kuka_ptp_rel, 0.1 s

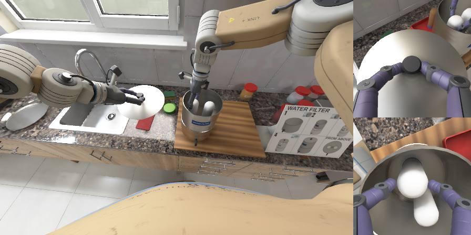R joints 110 5 -124 74 -62 27 -164, 468 -138 286, 3 3 -100, 81 -58 1, 48, tips 0 -33 145, 0 31 146. L joints 79 42 -68 124 -64 -24 -156, 447 101 371, 51 -54 -67, -72 -69 0, 20, tips 0 18 145, 0 -18 145. Torso joints 709. Base. Head -7 54. Camera 89 -7 708, 58 -7 -81, -12 -99 0

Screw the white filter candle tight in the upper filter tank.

R: PTP_REL {A1 -0.17, A2 -0.17, A3 0.14, A4 -0.37, A5 -0.45, A6 -0.01, A7 0.98}
R: GRIP(31.5)
R: SET_thumb({thumb_x 0.0, thumb_y 1.6, thumb_z -0.5})
R: SET_index({index_x 0.0, index_y -1.5, index_z -0.2})
L: GRIP(5.1)
